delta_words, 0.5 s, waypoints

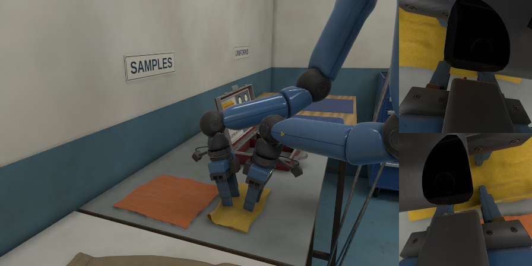R 79 439 821, 22 97 -10, -44 0 -90, 48. L 137 439 793, -21 97 10, 45 0 89, 49. Base. Camera 457, -1 28 96, 100 3 0

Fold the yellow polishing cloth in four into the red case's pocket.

R right 2 down 7 close 6 L left 1 down 3 close 6 B500500500
